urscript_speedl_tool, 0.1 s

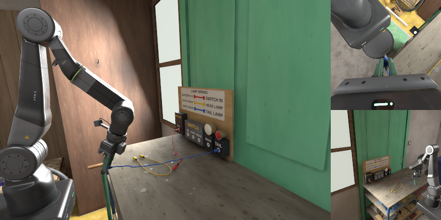R -249 329 628, -41 91 10, 26 1 97, 13. Base. Camera 450, -1 20 98, 100 7 0

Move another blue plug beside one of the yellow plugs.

speedl(in_tool([0.092, 0.158, 0.058, 0.02, -0.01, -0.10]), a=5)
rq_move(241)
set_base([0.000, 0.000, 0.00])
